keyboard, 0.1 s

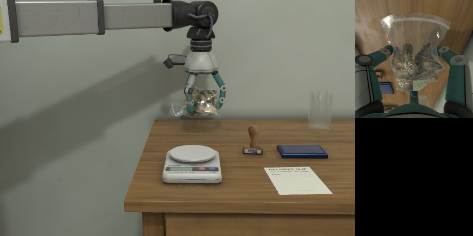R 62 275 1211, -1 100 0, 53 0 85, 86, tips 0 -55 147, 43 26 147, -41 24 147. Camera 1117, 0 25 97, 100 1 0

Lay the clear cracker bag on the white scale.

> a2 s23 x15
